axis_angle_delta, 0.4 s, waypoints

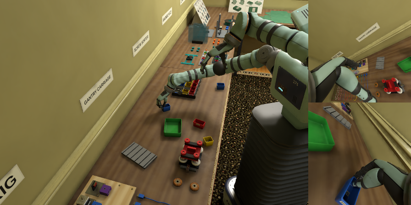R 600 -427 35, 0 0 -100, 98 18 0, 0, tips 12 33 106, 21 45 106, 6 46 106. L 468 -9 514, 0 1 -100, -100 0 0, 81, tips 13 10 103, 18 -89 104, 3 -90 105. Base. Camera 848 788 985, -13 -80 -59, -98 19 -4

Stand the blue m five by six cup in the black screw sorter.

right position: 0.0 0.0 0.6; rotation: 0.13 -0.32 -0.94 0.7; gripper: 0.0; thumb: 0.1 1.3 -0.6; index: -0.2 -0.6 -0.3; middle: -0.1 -0.5 -0.4
left position: 0.0 0.0 0.0; rotation: -0.94 -0.27 -0.20 0.2
base: 0.0 0.1 0.0
